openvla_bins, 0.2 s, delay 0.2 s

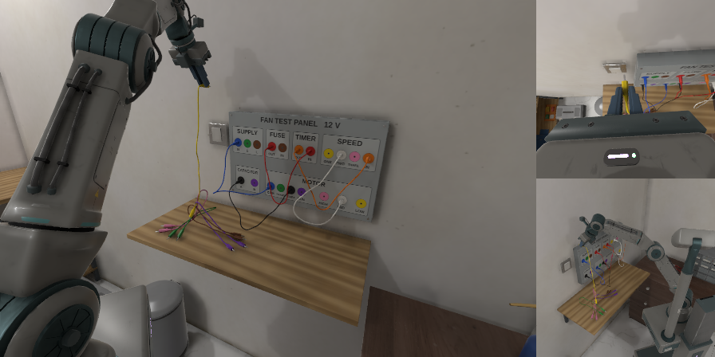R -212 -316 815, 22 58 78, 92 15 -36, 10. Base. Camera 487, 2 -94 -34

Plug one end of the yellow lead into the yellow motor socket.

128 128 128 128 128 128 0 128 128 128
